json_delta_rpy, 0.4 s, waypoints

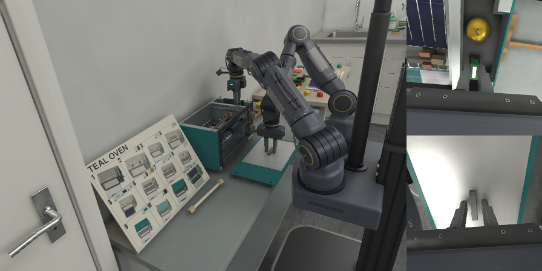R 313 -47 4, 0 1 -100, 100 0 0, 26. L 520 -145 174, 0 1 -100, 0 -100 -1, 14. Base. Camera -62 1040 667, 50 -74 -45, -85 -52 -9

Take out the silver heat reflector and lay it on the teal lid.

{"right": {"position": {"x": -0.1, "y": 0.4, "z": -0.6}, "rotation": {"roll": 0.0, "pitch": -0.1, "yaw": 0.0}}, "left": {"position": {"x": 0.0, "y": -0.1, "z": -8.1}, "rotation": {"roll": -0.5, "pitch": -0.4, "yaw": 0.0}, "grip": 0.00}, "base": {"forward": 0.0, "left": 0.2, "turn_left": 0.0}}
